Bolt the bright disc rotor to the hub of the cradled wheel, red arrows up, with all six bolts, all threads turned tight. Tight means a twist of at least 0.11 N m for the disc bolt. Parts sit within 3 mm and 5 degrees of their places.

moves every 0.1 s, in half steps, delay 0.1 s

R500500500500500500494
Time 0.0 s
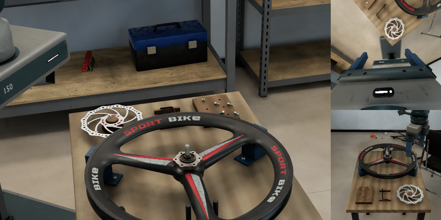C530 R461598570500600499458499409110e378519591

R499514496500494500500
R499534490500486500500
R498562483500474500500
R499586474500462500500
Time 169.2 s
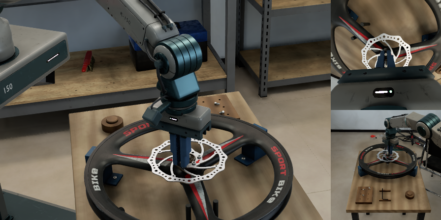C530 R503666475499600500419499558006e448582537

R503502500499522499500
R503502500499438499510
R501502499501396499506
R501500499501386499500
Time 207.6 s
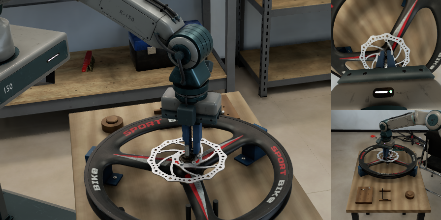C530 R510666486500600500592500460007e438578527

R500498500500598500497
R500498500500522500500
R500498500500438500506
R500498500500396500500
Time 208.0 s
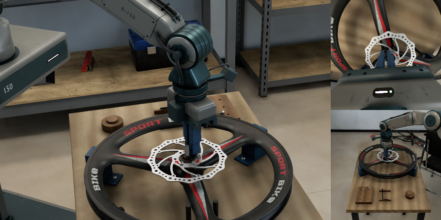C530 R510666486501600500556499417007e440577530

R500500500500388500500
R499502501500386500500
R499502501500400500496
R499500499500478500500
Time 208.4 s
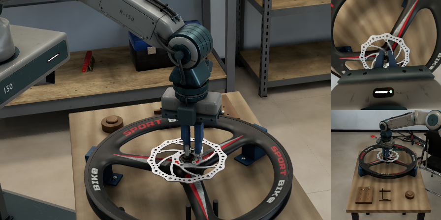C530 R510666486500600500598500481013e437579526

R500498500500562500492
R500498500500604500500e508492512
R500498500500614500500
R500498500499614501500
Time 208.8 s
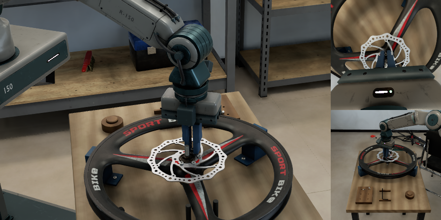C530 R510666486500600500592500460007e437578527

R500498500500598503509
R500498500500522500500
R500498500500438500510
R500498500500396500505
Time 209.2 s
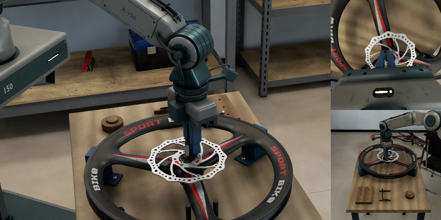C530 R510666486500600500556500417007e440577529

R500502500500388500500
R500502500501386499500
R499500501501400499497
R499498499500478500500
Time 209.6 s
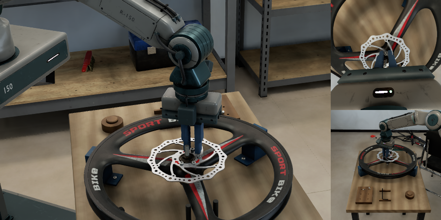C530 R510666486500600500598500481012e437579526

R500500500500562500491
R500500500500606500500
R500500500500614500500
R500500500499614501500
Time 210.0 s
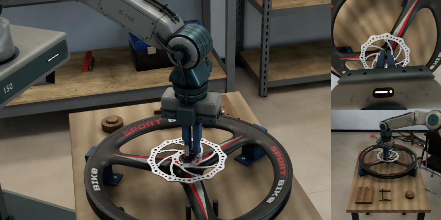C530 R510666486500600500592500460007e437578527

R500500500499598501497
R500500500500522500500
R500500500500438500505
R500500500500394500500
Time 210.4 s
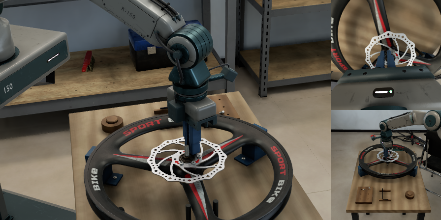C530 R510666486500600500556500417007e440577530

R500500500500386500500
R500500500500386500500
R500500500500394500500
R500500500500434500500
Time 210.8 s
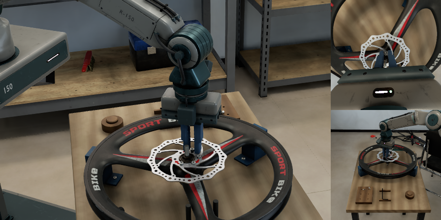C530 R510666486500600500598500481012e437579526

R500500500501474499500
hold
hold
R500500500500548500497
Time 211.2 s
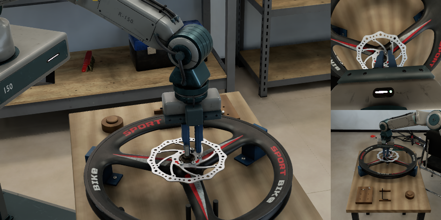C530 R510666486500600500599500512012e436579525

R500500500499594501500
R501498501499612501492
R501498501500614500500
R501498501500614500500
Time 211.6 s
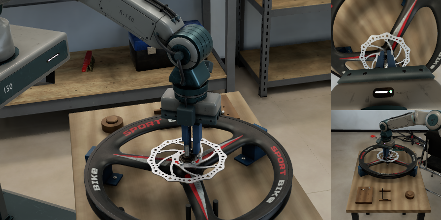C530 R510666486500600500591500460007e438578527

R501498501500598500508
R501498501500522500500
R501498501500438500510e488506484
R501498501500394500505
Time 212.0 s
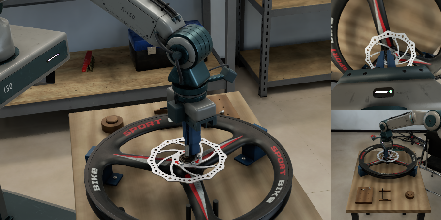C530 R509666486500600499555499416007e440577530

R499500499500386500500
R499500499500386500500
R499500499500402500497
R500500500500478500500
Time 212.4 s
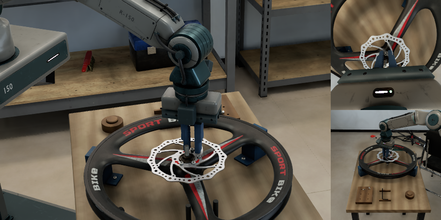C530 R510666486500600500598500481012e437579526

R500500500500562500491
R501500501500606500500
R501500501500614500500
R501500501500614500500
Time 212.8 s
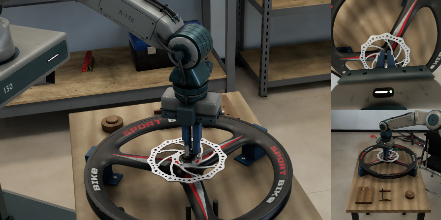C530 R510666486500600500591500459007e437578527

R501500501500598500497
R500500500500522500500
R500500500500438500505
R500500500500394500500
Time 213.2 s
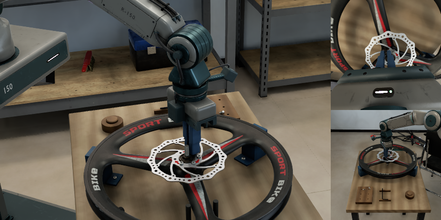C530 R510666486500600500555500416007e439577529

R500500500500386500500
R500500500501386499500
R500500500501402499497
R499498499500478500500
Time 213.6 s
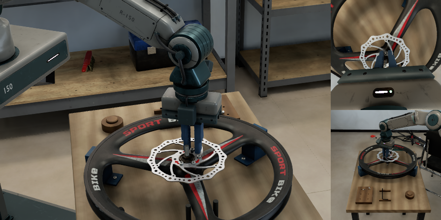C530 R510666486500600500598500481012e437579526

R500498500499562501490
R501500501499606501500
R501500501500614500500
R500500500500612500500
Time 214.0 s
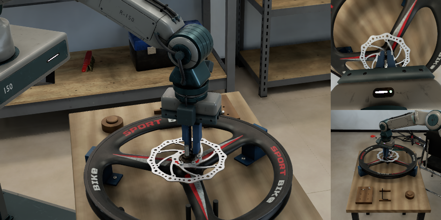C530 R510666486500600500591500459007e438578527

R500498500500598500497
R500498500500522500500
R500498500500438500506
R500498500500396500500
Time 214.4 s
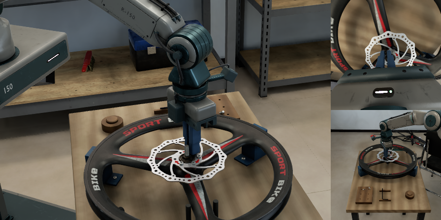C530 R510666486500600500555500417007e439577529

R500502500500388500500
R500502500500386500500
R500500500500400500496
R499498499500478500500
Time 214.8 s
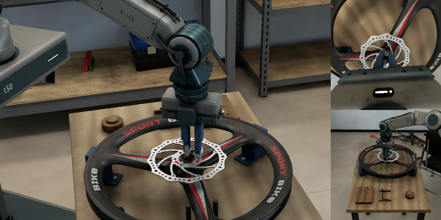C530 R510666486500600500598500480013e437579526

R500500500500562500492
R500500500500604500500
R500500500500612500500
R500500500500614500500
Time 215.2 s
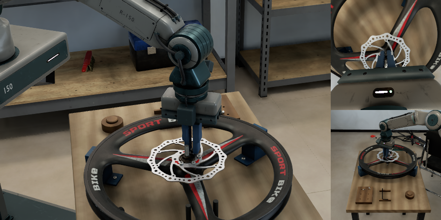C530 R510666486500600500591500459006e438578527

R500500500500600500497
R500500500500522500500
R500500500500438500506
R500500500500396500500
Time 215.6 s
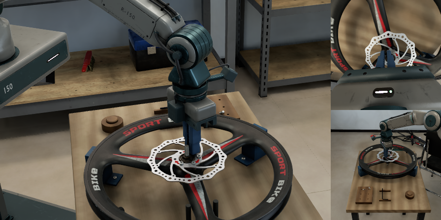C530 R510666486500600500555500417006e440577530

R500500500499388499500
R500500500499386499500
R499500501500400500497
R500500500500478500500
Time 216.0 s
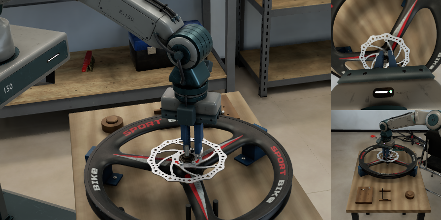C530 R510666486500600500598500480012e437578526

R500498500500562500487
R500498500500604500500e509494510
R500498500500614500500
R500498500500614500500
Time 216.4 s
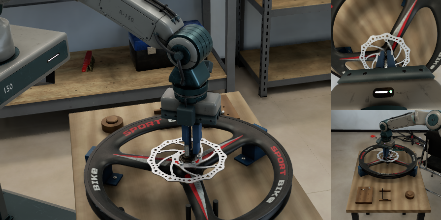C530 R510666486500600500591500460007e437578527

R500498500500598503497
R501498501501522501500
R500498500500440500506
R500498500499394499500
